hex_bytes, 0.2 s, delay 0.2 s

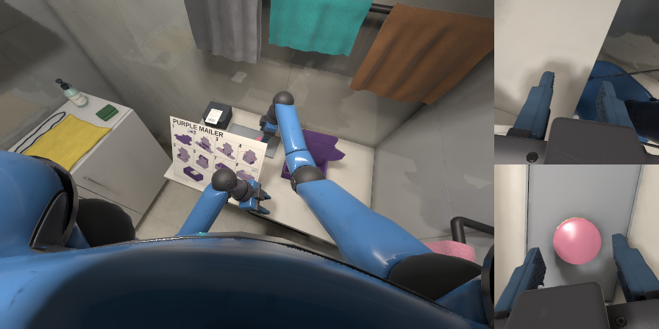R 77 695 530, -26 97 2, 8 0 100, 71. L 69 657 185, 60 79 -9, -13 -1 -99, 46. Base. Camera 756, 0 88 47, 100 0 0

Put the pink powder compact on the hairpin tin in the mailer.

7F18048B98068087F7360800800800800800800833800800800
